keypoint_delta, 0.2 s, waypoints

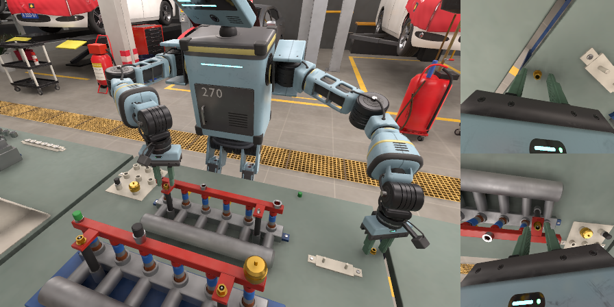R -201 474 584, -1 100 0, -100 -1 -1, 28. L 430 619 448, 0 100 0, -99 0 -11, 41. Base. Camera 1486, 0 54 84, 100 0 0

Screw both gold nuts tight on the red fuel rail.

R500500500 L500502500538500504461500496 B500500500
